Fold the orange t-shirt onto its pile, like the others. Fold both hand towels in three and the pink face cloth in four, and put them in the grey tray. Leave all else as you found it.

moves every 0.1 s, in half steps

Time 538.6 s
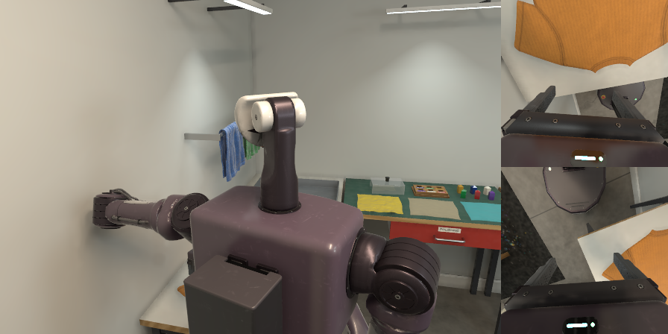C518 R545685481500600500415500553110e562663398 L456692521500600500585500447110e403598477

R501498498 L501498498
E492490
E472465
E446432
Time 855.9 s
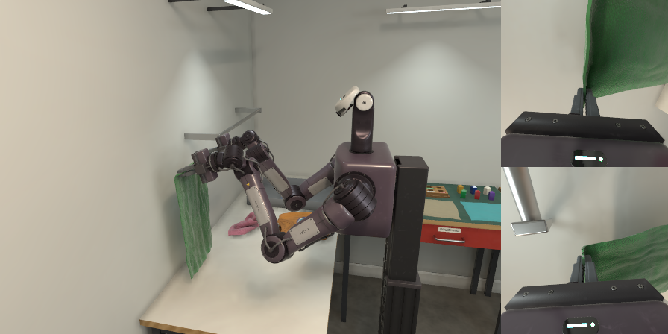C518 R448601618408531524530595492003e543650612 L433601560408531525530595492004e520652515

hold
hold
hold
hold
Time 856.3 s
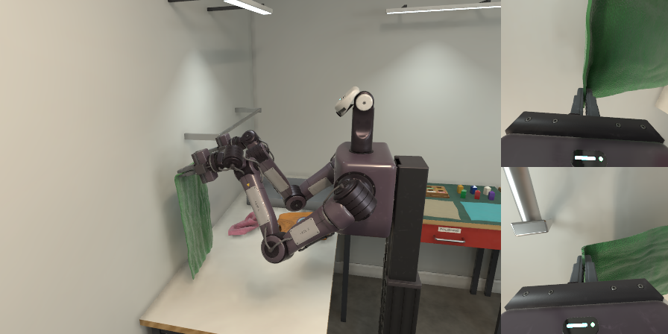C518 R448601618408531524530595492003e543650612 L433601560408531525530595492004e520652515

hold
hold
hold
hold
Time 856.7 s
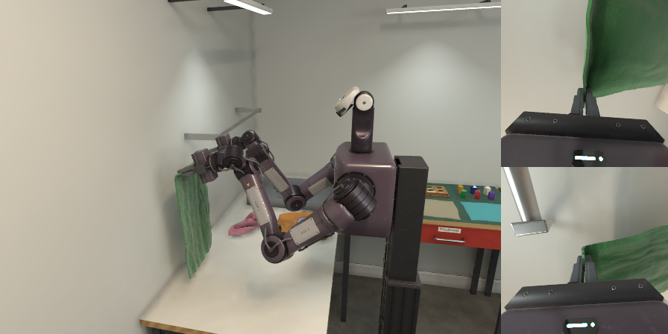C518 R448601618408531524530595492003e543650612 L433601560408531525530595492004e520652515

hold
hold
hold
hold
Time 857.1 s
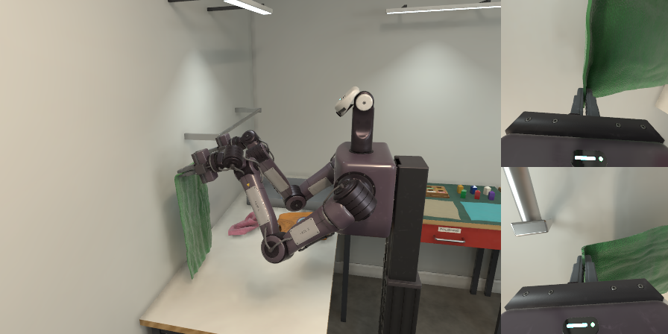C518 R448601618408531524530595492003e543650612 L433601560408531525530595492004e520652515

hold
hold
hold
hold
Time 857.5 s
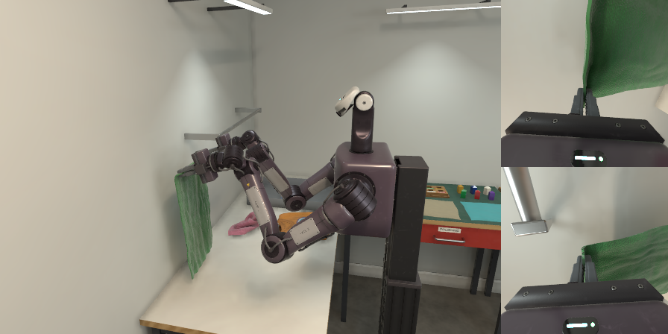C518 R448601618408531524530595492003e543650612 L433601560408531525530595492004e520652515

hold
hold
hold
hold
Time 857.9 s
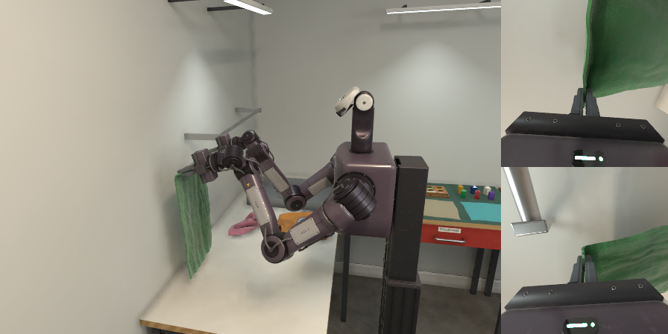C518 R448601618408531524530595492003e543650612 L433601560408531525530595492004e520652515

R512508497500500498500 L510504498500498498500
R519520495499500496500e508506523 L518514497497498497500
R529532493500500494500e516512547 L529526493497498497500
R537542491500500494500e523512566 L535534491499498496500
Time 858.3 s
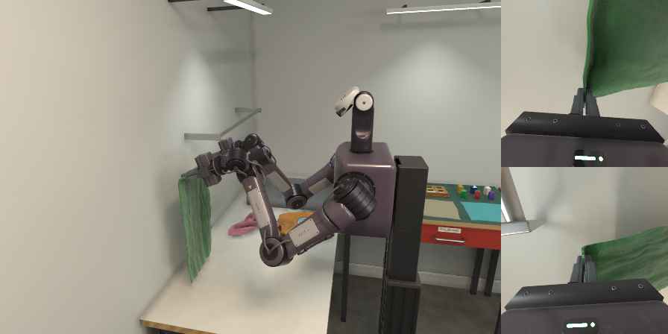C518 R451605617409534524532594492003e545651618 L436604560409534524532594491004e518653510

R541546490498500492500e526504576 L539538492498500492500
R541548490497500488500e523490583 L541540491497500488500
R545548489496500485500e525482580 L543540489497500486500
R546546488496500485500e529486565 L545544489496500485500
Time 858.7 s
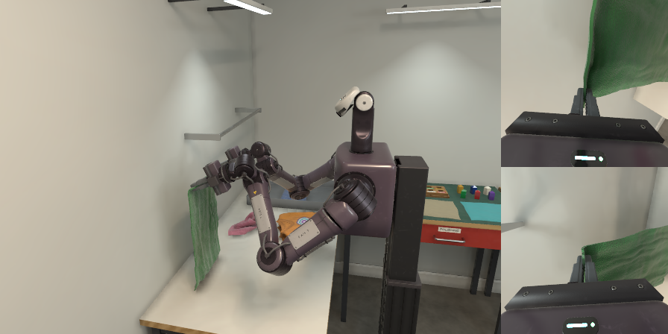C518 R460618615413542524541591490003e551649638 L445615558412542523541591489004e516651496

R548546486496500485500e530498546 L546544488497500486500e498488443
R550546485497500486500e530504536 L548542486497500486500e504496450
R550544485497500488500e524500531 L548542488497500486500
R548544486497500488500e522496527 L546542488497500488500
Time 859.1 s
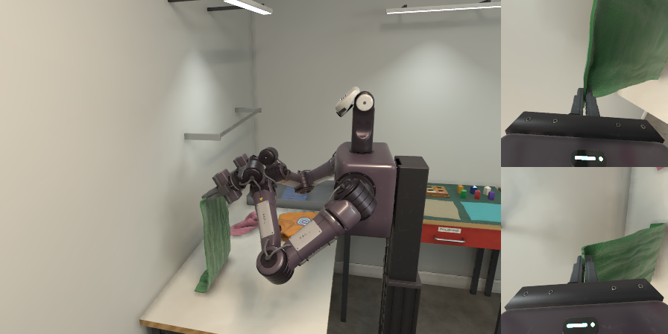C518 R469626612416550523548587488003e558647650 L454624555416550522549586487004e515648483

R546546486497500486500e521496524 L546544488498500490500
R548546486497500488500e521498519 L546544488498500490500
R548544486497500488500e521500519 L546544488497500488500
R548544488497500488500e521500517 L546544488497500488500
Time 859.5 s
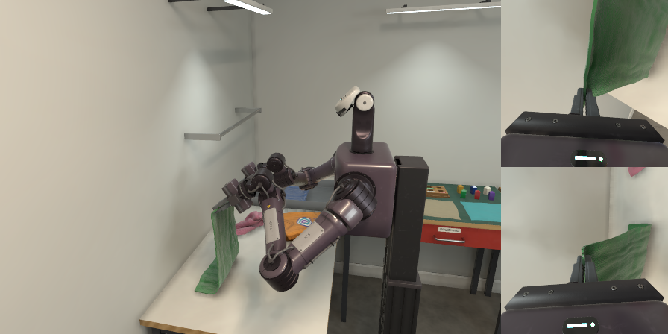C518 R480638609422558522556581485003e563645656 L465635552421558520556581485004e517647474

R546544488497500488500e520500515 L546542488497500488500
R546544486497500488500e519502512 L546544488497500488500
R546544486497500486500e517504510 L546544488495500487500
R546546488496500485500e516506506 L546546488494500485500
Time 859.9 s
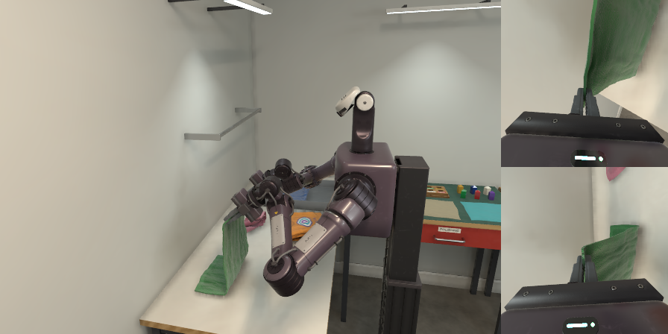C518 R490648607427566520563575483003e568644660 L475646550427566519564575483004e520646467

R546546488496500483500e516508504 L546546488496500485500
R546548488496500483500e515510500 L546546488496500483500
R546546486496500483500e515512500 L546546488496500483500
R546546488495500481500e512512499 L546546488496500483500
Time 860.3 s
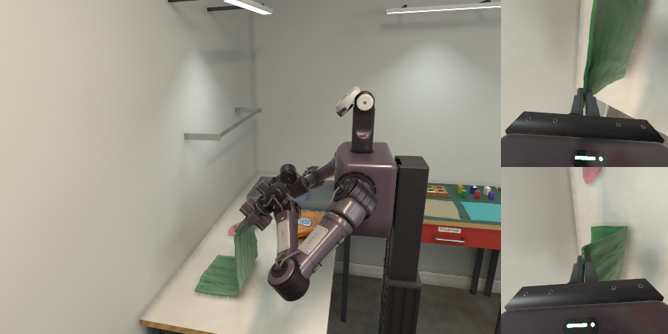C518 R500659604436575517573566481003e572646661 L485656547436575516573566481004e523647464

R546546488495500481500 L546546488496500483500
R548548488496500483500 L546546488496500483500
R546546488496500483500 L548546488496500483500
R546546488496500483500 L546546488496500483500
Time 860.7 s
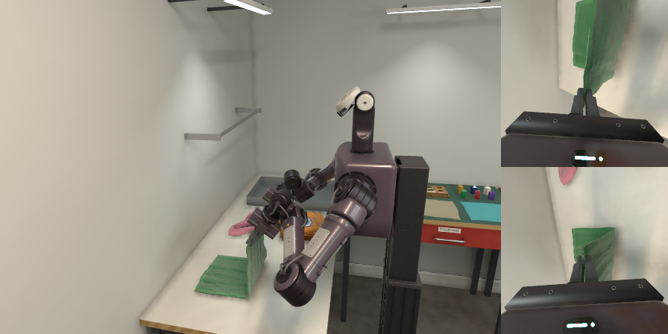C518 R510669601447584514581555479003e576648661 L495667544447584514581555479004e527649461

R546546488496500483500 L546546488494500483500
R546546488496500483500 L546546488494500483500
R546546488496500483500e514512497 L545546489496500483500e515510494
R545544489496500485500 L545544489496500485500
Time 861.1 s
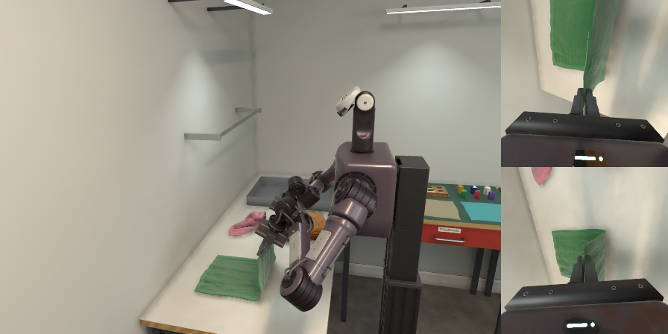C518 R520680599458590511587543477003e580651661 L504677542458590510587543477004e531652459

R535536491497500486500 L537536491497500486500
R527526491498500490500 L527526493498500490500
R515512494 L514512497
R506502499500500498500
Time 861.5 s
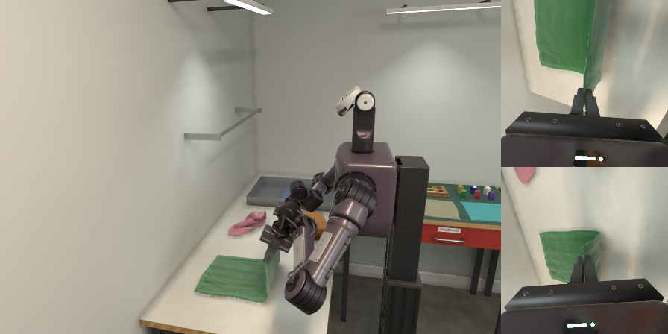C518 R524685597464593510590538476003e582653660 L509682541463593509589538476004e533653458

hold
L502498500
hold
hold
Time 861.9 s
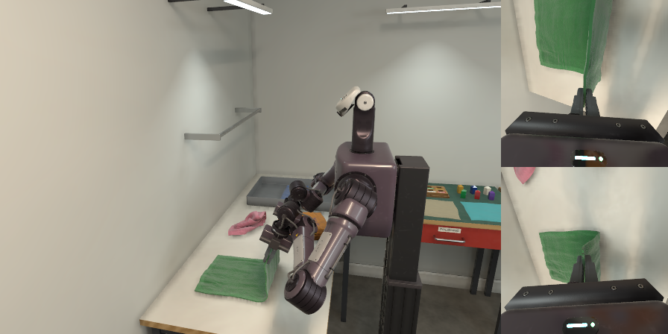C518 R524685597464593510590537476003e582653660 L509682541463593509589538476004e533653458

L501500498
R500498498 L499500496
hold
hold
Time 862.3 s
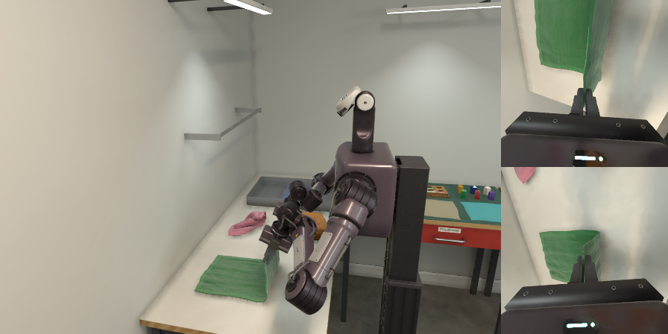C518 R524685597464593510590537476003e582654660 L508682540463593509589538476004e534653458

L502498500
hold
hold
hold
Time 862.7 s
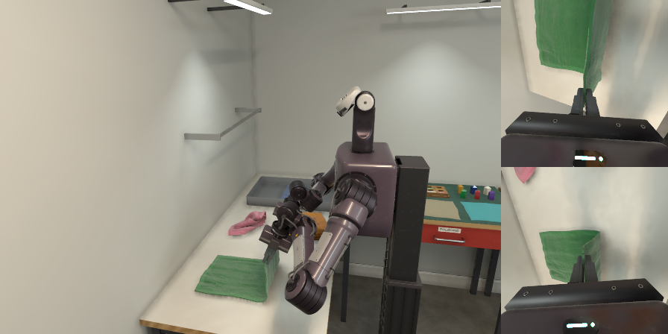C518 R524685597464593510590538476003e582654660 L508682540463593509589538476004e533653458

R510506498 L510506498500500498500
R517514496500500498500 L518514497
R523524494499500496500 L524524496499500496500
R524532496499500494500 L522532496499500494500
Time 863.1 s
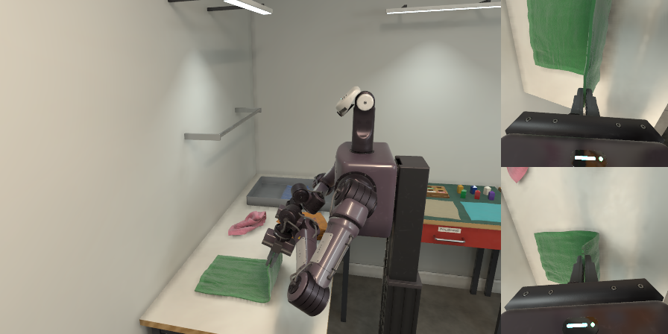C518 R527689596466593509590536476003e584654660 L512686540466594509590535476004e535654457

R514538498497500488500 L513538501497500488500
R500538502496500483500e525542467 L501538506496500485500e527540526
R491536504495500481500e526548456 L489536507495500481500e536548534
R486534508496500483500e522544455 L482534509495500481500e533546541
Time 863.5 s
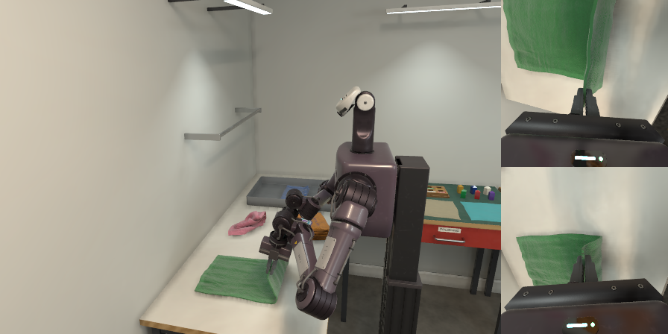C518 R526697597478597506594523475003e589662654 L511695541478597505594523475004e541662461

R480528509496500485500e515538453 L478530510496500485500e530542544
R476524510497500486500e508534452 L473526509497500486500e532540545
R473522509497500488500e503530454 L470524510497500488500e533536549
R471520509497500488500e498526453 L468522510498500490500e529532550
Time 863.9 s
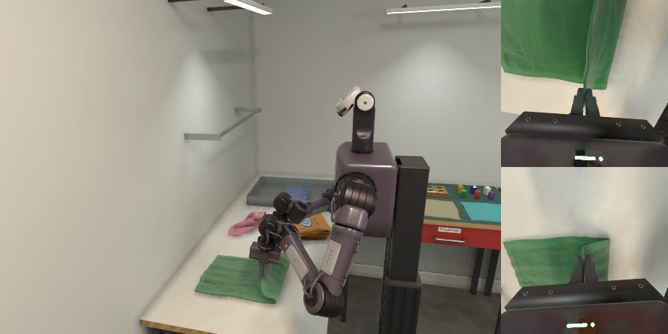C518 R521703599487599503596514475003e592670644 L505701543487599503596513474004e548670471

R471518509498500490500e493522456 L468520510498500490500e521526550
R471518509498500490500e491520457 L468522510498498490500e511520551
R470518510498502490500e488518454 L470522510498498490500e504514548
R471520509497502488500e486516452 L469522508498500490500e500510548
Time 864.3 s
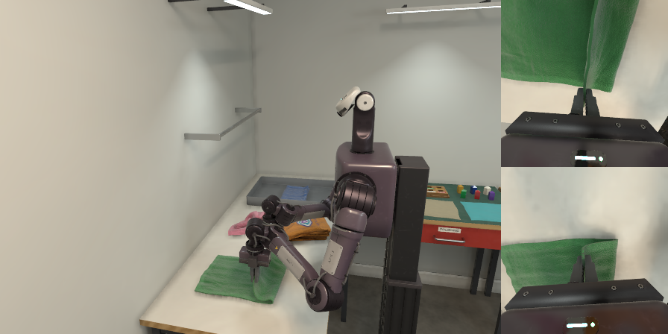C518 R514707601495600501596505474003e590674634 L498706545496600501597504475004e551675482

R473522509497500488500e484512453 L471524507497500488500e498508550
R475524508497500488500e480510456 L473526509497500488500e499506552
R477524508497500486500e477506458 L473528509495500489500e492502550
R477524508497500486500 L473528509495500487500
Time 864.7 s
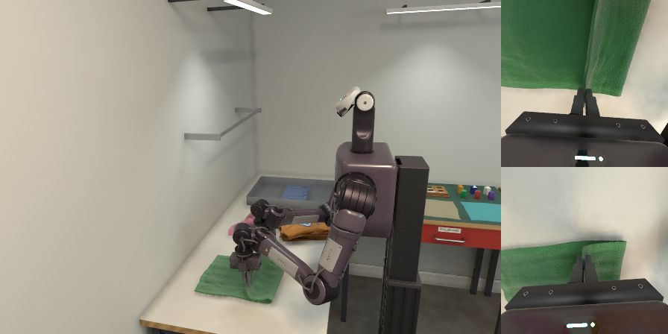C518 R508713604507600498596493474003e586676624 L490713548507600497596493475004e551676493

R477526506497500486500 L475528508497500486500
R477526506497500488500 L477528506497500488500
R483520504498500490500 L483522504498500490500
R491512504498500492500 L489514505498500492500
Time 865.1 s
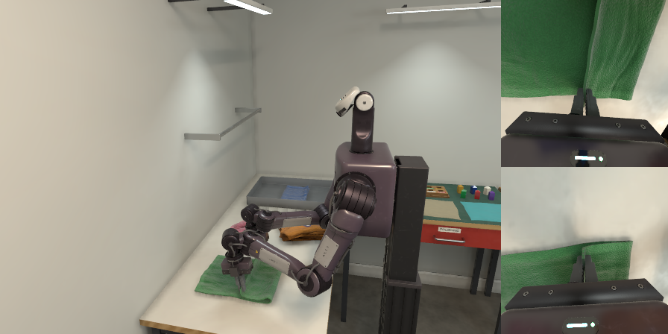C518 R503719605515599496595484474003e579676618 L485718549516599495595484475004e547675502

R499506502 L496508501
R500500500 L500500500
hold
hold
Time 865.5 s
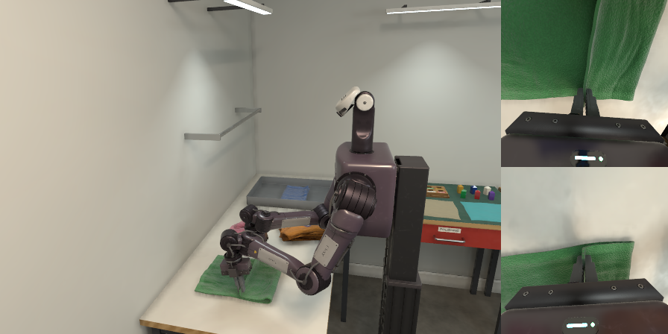C518 R503719605517599495595483474003e578675617 L485719549517598495595482475004e546675503

hold
R496502501 L496504499
R490506502500498500510 L490508501502500501504
R488506503500498500505 L488506503
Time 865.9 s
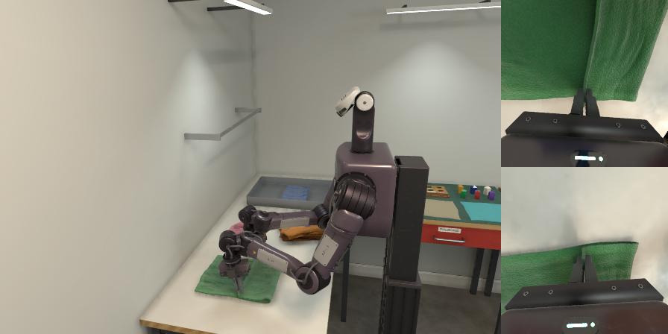C518 R501721605517598496595483475003e577675616 L483721549517599496595483475004e546674505

R488504503500500502510 L490504502500500502509
R492500502 L492502502
R496498501500500502513 L494500501501500504507
R496498501501500504500 L496498501
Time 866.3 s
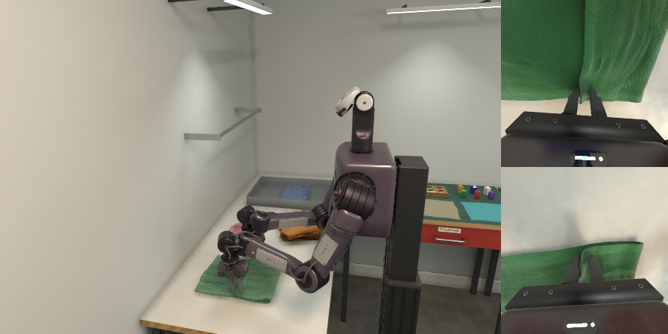C518 R499721606515599496596484475020e576675615 L481721550515599496596485475020e546674506

R494500501501500504508 L496498501501500504505
R488500503503500503500 L488498503501500504500
R481498505503500503500 L483498504501500504500
R473496507501500506500 L479498505501500506500
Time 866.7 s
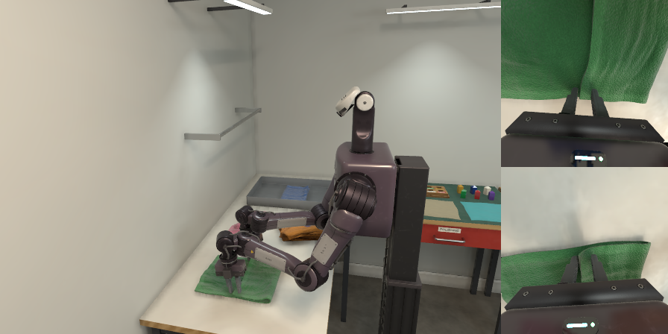C518 R495721607512599497596487475025e574674614 L478721551512599497596487475025e545674507

R468496510501500506500 L475496506501500506500
R465496509501500506500 L473496507501500506500
R465492509501500506503 L471492507501500506503
R471484507501500506500 L473484507501500506500
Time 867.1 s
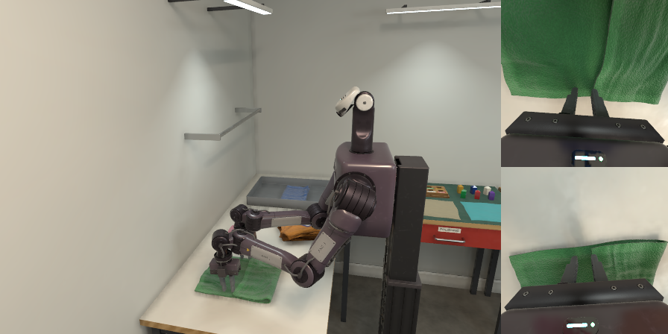C518 R488720609509600498596491475025e569672612 L472720552509600498596491475025e543672511

R475474506502500508500 L477474508502500508500
R479474507502500508500 L479472507502500508500
R475476508501500506500 L477476506501500506500
R471484507501500504500 L471484507501500506500
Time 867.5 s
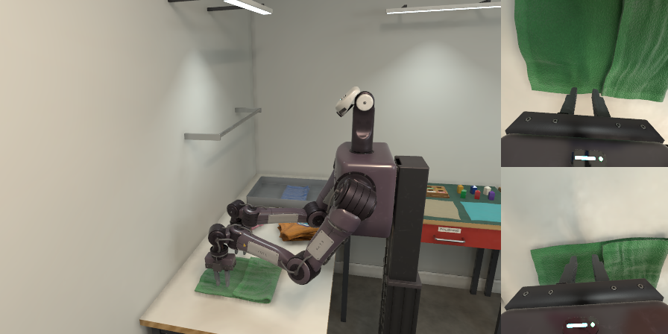C518 R481715611504600499597496475028e566670612 L465715554503600499597497475028e540670512

R467490508501500504500 L466492511
R465496509501500504500 L468496510501500504500
R467496508501500504500 L468496510
R475496506501500504500 L475496506501500504500
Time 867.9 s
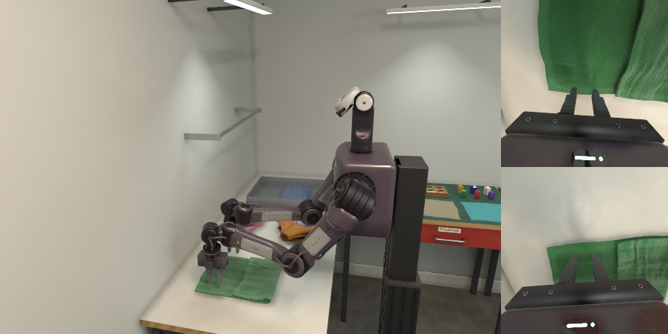C518 R473714613501600500597499475028e560667610 L457714557501600500597499474028e536666517

R485496504 L485496504
R494496501500500502500 L492498502
R500498500
hold
hold
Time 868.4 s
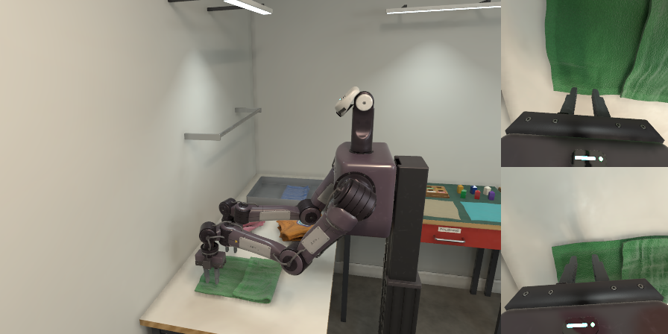C518 R471714613500600500597500475028e559666609 L456714557500600500597500474028e535665518

B501500500
B507500500
B517500500
B527500500
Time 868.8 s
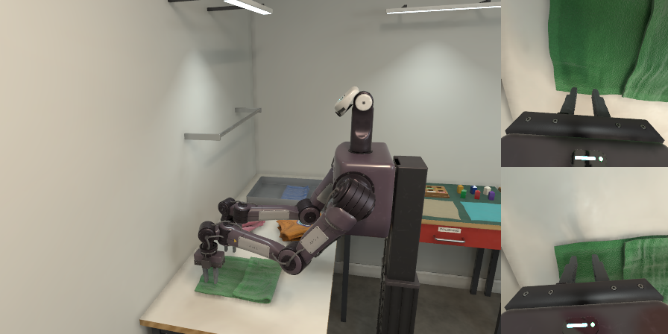C518 R470714614500600500597500475028e555666610 L454714558500600500597500474028e531665519

L496502501 B531500501
B527500501
B517500500
hold
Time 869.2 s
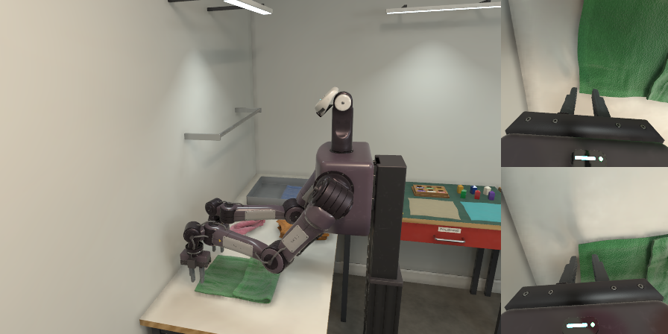C518 R456715617501600500597499475028e544666613 L441715561501600500597499475028e520665522

hold
hold
hold
hold
